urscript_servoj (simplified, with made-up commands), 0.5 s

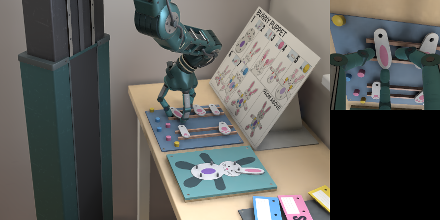R joints -81 9 58 34 -89 54, 63 288 18, 0 0 -100, 94 33 0, 42, tips 0 -29 152, 25 15 152, -25 14 152. Torso joints 835. Base. Camera 722 -1007 831, -42 77 -48, 87 49 3
servoj([-1.4149, 0.1584, 1.0108, 0.5992, -1.5543, 0.9467])
rq_move(183)
set_thumb([0.000, -0.029, 0.152])
set_index([0.025, 0.015, 0.152])
set_middle([-0.025, 0.014, 0.152])
set_torso([0.835])
set_base([0.000, 0.000, 0.0000])

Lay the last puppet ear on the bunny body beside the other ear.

servoj([-1.4150, 0.1565, 1.0178, 0.5992, -1.5585, 0.9493])
rq_move(204)
set_thumb([0.000, -0.021, 0.152])
set_index([0.021, 0.012, 0.152])
set_middle([-0.020, 0.011, 0.152])
set_base([0.000, 0.000, 0.0002])
